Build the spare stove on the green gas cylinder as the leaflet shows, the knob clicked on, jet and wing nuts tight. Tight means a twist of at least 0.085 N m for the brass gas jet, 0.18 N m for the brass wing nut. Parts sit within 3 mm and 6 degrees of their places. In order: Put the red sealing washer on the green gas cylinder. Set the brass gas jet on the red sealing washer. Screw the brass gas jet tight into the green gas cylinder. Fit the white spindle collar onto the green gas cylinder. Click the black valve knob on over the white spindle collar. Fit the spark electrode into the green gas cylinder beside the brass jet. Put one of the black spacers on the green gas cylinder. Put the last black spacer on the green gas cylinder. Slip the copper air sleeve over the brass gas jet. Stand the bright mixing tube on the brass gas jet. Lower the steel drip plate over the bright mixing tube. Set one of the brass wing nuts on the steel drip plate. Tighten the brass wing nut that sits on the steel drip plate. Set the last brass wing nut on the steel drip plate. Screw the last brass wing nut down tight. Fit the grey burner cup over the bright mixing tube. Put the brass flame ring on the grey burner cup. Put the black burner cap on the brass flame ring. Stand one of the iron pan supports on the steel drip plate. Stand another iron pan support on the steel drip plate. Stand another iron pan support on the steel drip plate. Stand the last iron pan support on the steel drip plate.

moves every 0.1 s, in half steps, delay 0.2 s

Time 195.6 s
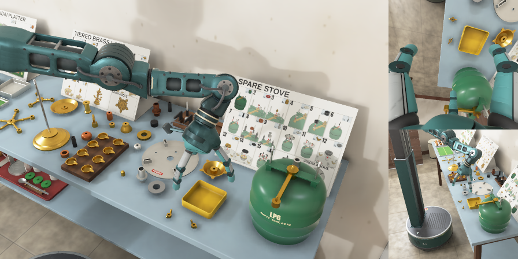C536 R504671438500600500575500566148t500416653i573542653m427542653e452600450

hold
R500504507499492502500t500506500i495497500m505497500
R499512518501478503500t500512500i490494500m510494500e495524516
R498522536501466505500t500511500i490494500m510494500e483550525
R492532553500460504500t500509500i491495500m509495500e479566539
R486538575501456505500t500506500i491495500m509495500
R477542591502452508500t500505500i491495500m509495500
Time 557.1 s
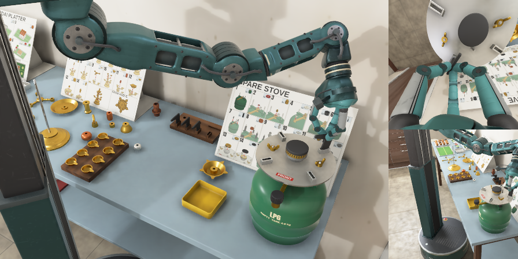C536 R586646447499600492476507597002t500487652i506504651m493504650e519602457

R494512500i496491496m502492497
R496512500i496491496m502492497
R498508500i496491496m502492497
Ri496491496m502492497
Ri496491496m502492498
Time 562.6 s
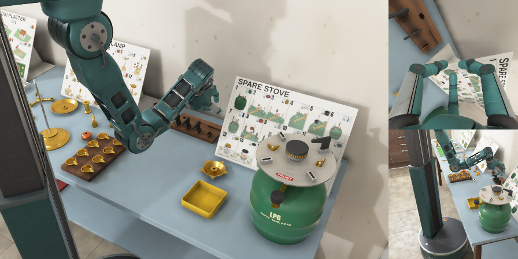C536 R516681531546574549588455486025t500478652i518510652m482510652e459655459

R471550540474534550500
R477546536469532543500
R482540529469528535500
R486534523470524528500
R491526517474520522500
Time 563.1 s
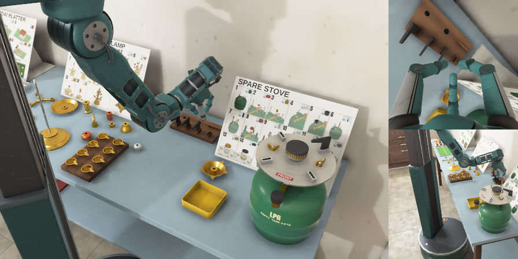C536 R506696542516596521592493461025t500478652i518510652m482510652e469647474

R495516508481514514500
R498506502490506507500
hold
hold
hold
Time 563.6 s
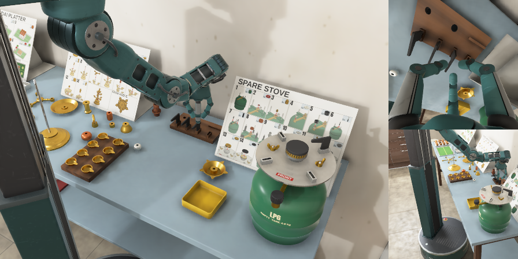C536 R504703545500600499585500448025t500478652i518510652m482510652e477637486

hold
R500514500502500498500
R500526500
R500528500
R500524500
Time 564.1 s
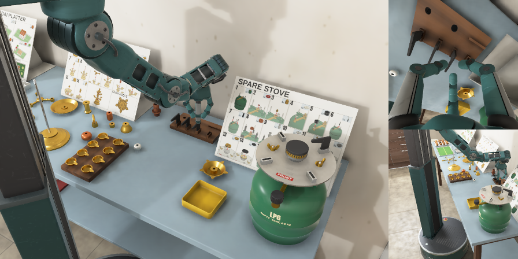C536 R504704545500600500585499448025t500478652i518510652m482510652e477637486

R500520500
R500516500502500500500
R500510500
hold
hold
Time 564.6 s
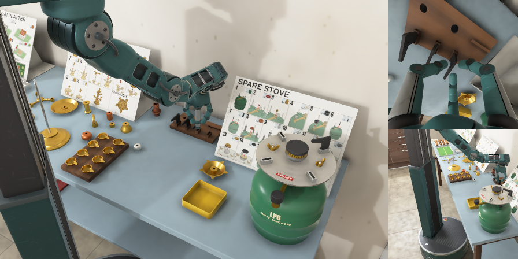C536 R504710545501600500585500448025t500478652i518510652m482510652e477636486

hold
Rt500505500i497498500m504498500
hold
Rm504498500
Rt500505500i497498500m504498500
Ri497498500m504498500
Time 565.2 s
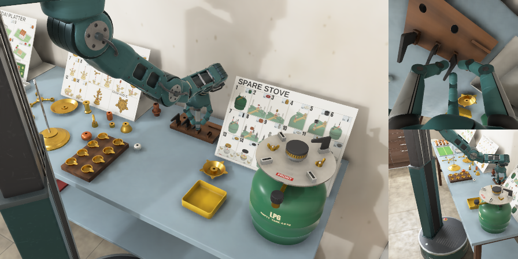C536 R504710545501600501585500448020t500482652i516509652m484509652e477636486

Rt500505500m504498500
Rt500505500i497498500m504498500
Rt500501500i497498500m504497500
Rt500499500i496498501m500500499
Ri496498500m500500499
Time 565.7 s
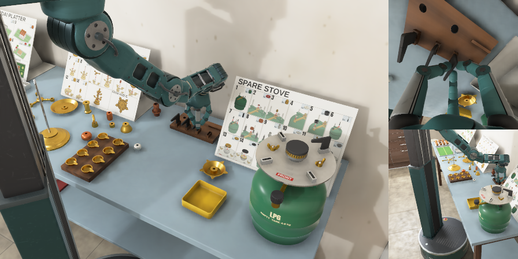C536 R504710545501600501585500448010t500487653i513507652m489507653e477636486

Ri495497500
Ri497498499
Rt500506498i495497497m505497498
Rt500510495i491495494m510494495
Rt500513493i488493491m513492492
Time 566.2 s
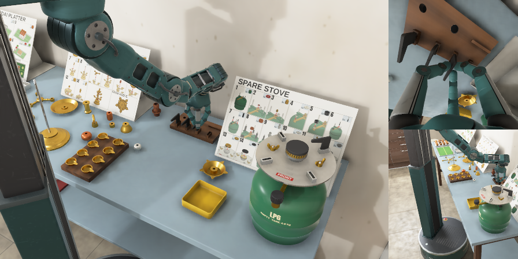C536 R504710545501600501585500448008t500486653i509505653m489506652e477636486

Ri489493493
R500494500m509495494
R500488500t500511494i491494494m508495495
R500484500i491493494m508495495
R500482500
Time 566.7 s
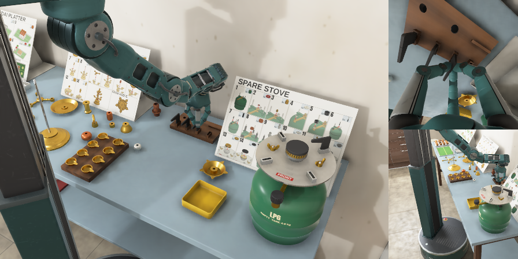C536 R504710545501600501585500448002t500487652i506504651m493504650e477636486

R500476498500502500500i491493494m508494495
R500470498500506500500i491493494m507494495
R504458494500516500500i491493494m507494495
R509442487500528500500i492493494m507494495
R516432471502540500500i492492494m507494495
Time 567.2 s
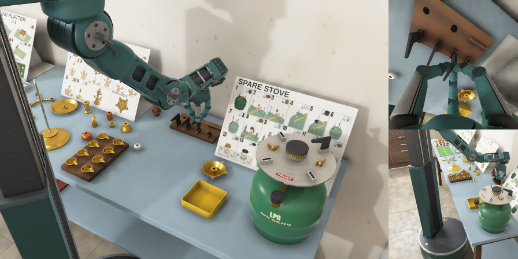C536 R504704545501600501584500446002t500487652i506504651m493504650e476638485

R527424454502550500500t500512494i492492494m507494495
R537420439502556500500i492492494m507493495
R547420428502560500500i492492494m507493495
R552426420500560500500i492492494m507493495
R556430417500558500500i493492494m507493495
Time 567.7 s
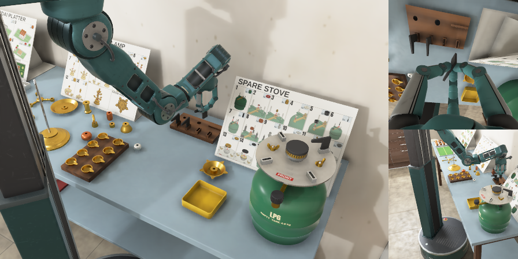C536 R509685535502600502557501418002t500487652i506504651m493504650e473645475

R560432415502556500500i493491494m506493495
R560436415502554500500i493491494m506493495
R559438413502554500500i493491495m506493495
R561438413502552500500i493491495m506493496
R561440411502550500500i493491495m506493496
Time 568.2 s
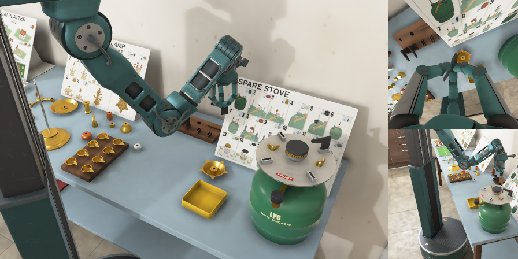C536 R525666513503600504506504400002t500487652i506504651m493504650e478647465

R559442409502550500500i493491495m506493496
R559446407504548498500i494491495m506492496
R559448407504546496500i494491495m506492496
R557450405504546498500i494491495m506492496
R555452403504546498500i494491495m506492495
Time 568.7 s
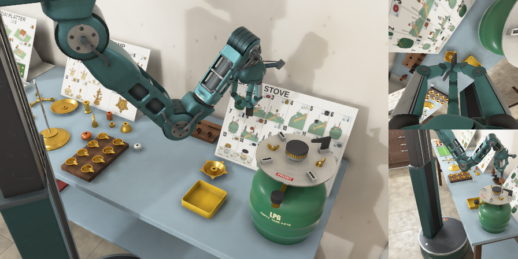C536 R541650488505600506459508409002t500487652i506504651m493504651e488643456

R552458400504544498500i494491495m505492495
R552462396504542498500i494490495m505492495
R550468394504540500500t500513494i494490495m505492496
R548476392502540502500i495490495m505492496
R546486392502538502500i495490495m505492496
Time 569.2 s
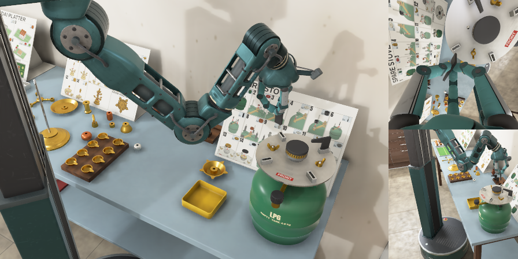C536 R556637461510599507425512435002t500487652i506504651m493504651e499636444

R540496399502534502500i495490495m505492496
R533506409502528504500i495490495m505492496
R526516424502524504500t500513493i495490495m505492496
R520524442502520504500i495490495m505492496
R515528461502514504500i495490495m505492496
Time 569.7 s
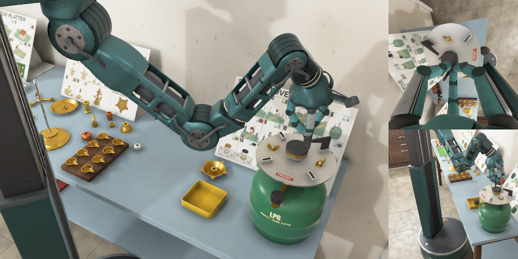C536 R568635432509599508408511464002t500487652i507504651m493504651e504629430

R508522479500508504500i495490495m504492496
R504510494i495490495m504492496
R500502500i495490495m504491496
Ri495490495m504491496
Ri495491495m504491496
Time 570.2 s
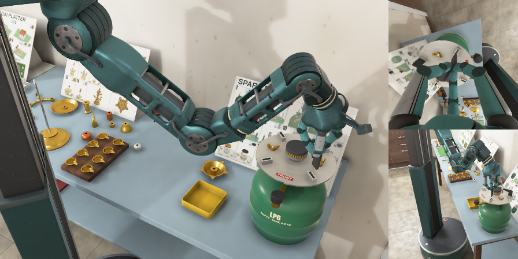C536 R571640423506599508404508475002t500487652i507504651m493504651e503629425

Ri495491495m504491496
Ri495491495m504491496
Ri495491495m504491496
Ri495491496m504491496
R500506500500502500500i495491496m503491496
R500518500500504502500i495491496m503491496
R500526502500504504500i495491495m503491496
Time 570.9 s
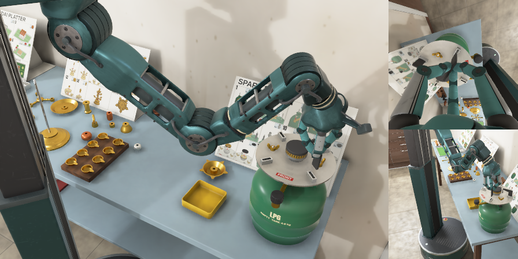C536 R571640423506599508404508475002t500488652i507504651m493504651e503629426

R500524502i495491495m503491496
R500518500i495491495m503491496
R500514500i495491496m503491497
R500510500i495491496m503491497
Ri495491496m503491497
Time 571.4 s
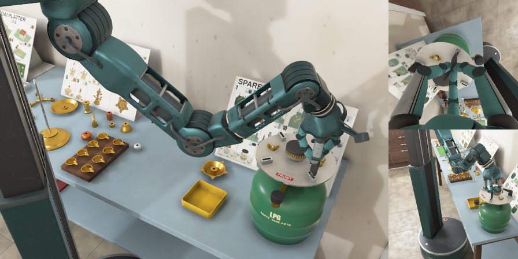C536 R571646423505600508403506477002t500488652i507504651m493504650e502631426

Ri495491496m504491496
Ri495491496m504491496
Ri495491496m504491496
Ri495491496m503491496
R496502498i495491496m503491496
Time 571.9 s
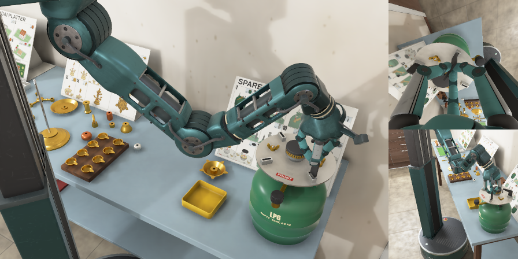C536 R571647423505600508403507477002t500488652i507504651m493504651e501631427

R494500498i495491496m503491496
R494500498i495491496m503491496
R492502497i495491495m503491496
R492502497i495491495m503491496
R494502496i495491495m504491496
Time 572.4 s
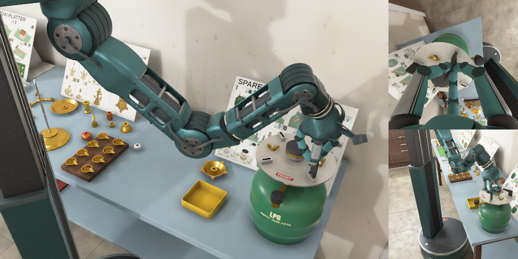C536 R571647423505600508403507477002t500488652i507504651m492504651e501632426

R500502494498500498500t500514492i495491495m503491496
R506502494494500498500i495491495m503491496
R508502499492500499500i495491495m503491496
R506504504492502499500i495491496m503491497
R503508508494502498500i495491496m503491497
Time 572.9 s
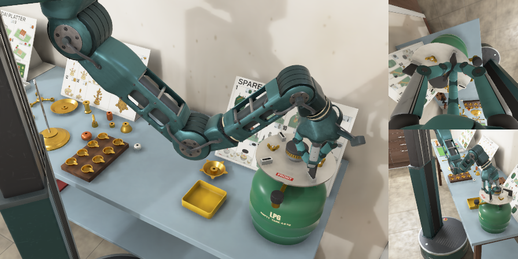C536 R570647421506600506403507477002t500488652i507504651m493504650e500633426

R500510506496500498500i495491496m503491497
R500512504i495491496m503491497
R500510502i495491496m503491497
Ri495491495m503491496
Ri495491495m503491496
